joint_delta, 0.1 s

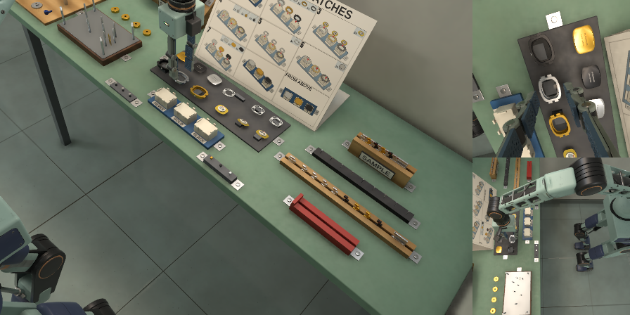R joints -21 56 -20 71 20 57 -92, 640 106 877, 0 0 -100, 100 0 0, 42. Torso joints 370. Base. Camera 38 -537 1616, 51 36 -78, 67 -73 11

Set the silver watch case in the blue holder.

R500501501502501496500500 B500500500
